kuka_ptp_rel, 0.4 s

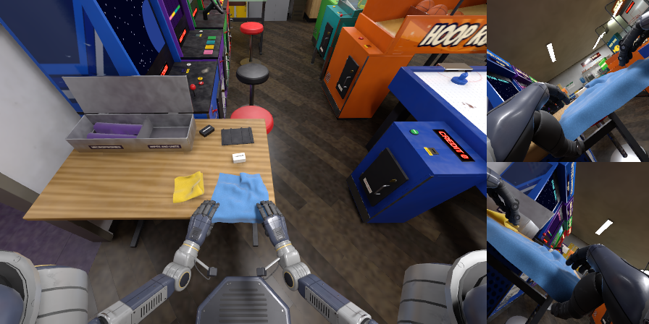R joints -54 -24 12 72 34 44 -20, 397 -74 -6, 75 27 -60, 57 21 80, 72, tips 15 3 124, 21 90 126, 4 90 126, -12 90 122, -28 92 108. L joints -64 -30 19 75 39 46 -19, 397 116 -2, 75 -27 -61, -57 20 -80, 72, tips 15 -3 124, 21 -90 125, 4 -90 126, -13 -91 121, -27 -92 108. Torso joints 655. Base. Head 0 52. Camera 106 0 709, 61 0 -79, 0 -100 0

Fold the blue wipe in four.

R: PTP_REL {A1 -0.47, A2 -0.06, A3 -0.89, A4 -2.18, A5 -1.74, A6 7.28, A7 1.78}
R: GRIP(72.2)
L: PTP_REL {A1 -0.30, A2 0.48, A3 -0.97, A4 -2.89, A5 -2.05, A6 7.47, A7 1.90}
L: GRIP(71.9)
